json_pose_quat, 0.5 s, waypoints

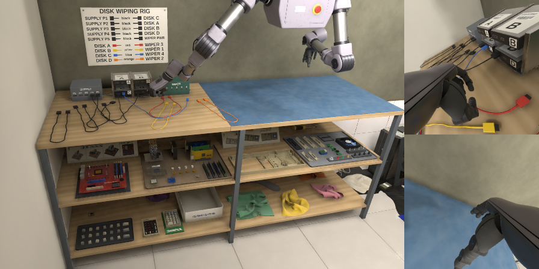R 321 -321 187, 0 0 -100, 94 -34 0, 96, tips 15 -12 123, 26 105 124, 5 106 125, -16 106 122, -40 102 103. L 243 666 47, 17 -1 -98, -1 -100 1, 5, tips 16 -32 108, 22 -60 109, 5 -44 75, -11 -40 66, -27 -38 59. Base. Camera -1478 866 736, 85 -24 -47, -25 -97 3
{"right": {"position": [0.321, -0.321, 0.187], "rotation": [0.001, 0.818, 0.575, 0.002], "gripper": 0.096, "thumb": [0.015, -0.012, 0.123], "index": [0.026, 0.105, 0.124], "middle": [0.005, 0.106, 0.125], "ring": [-0.016, 0.106, 0.122], "little": [-0.040, 0.102, 0.103]}, "left": {"position": [0.243, 0.666, 0.047], "rotation": [0.005, 0.996, -0.005, 0.087], "gripper": 0.005, "thumb": [0.016, -0.032, 0.108], "index": [0.022, -0.060, 0.109], "middle": [0.005, -0.044, 0.075], "ring": [-0.011, -0.040, 0.066], "little": [-0.027, -0.038, 0.059]}, "base": [0.000, 0.000, 0.000]}

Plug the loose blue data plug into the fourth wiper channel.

{"right": {"position": [0.321, -0.321, 0.188]}, "left": {"position": [0.244, 0.491, 0.022], "rotation": [0.008, 0.996, -0.035, 0.087], "index": [0.023, -0.061, 0.109], "little": [-0.027, -0.038, 0.060]}}
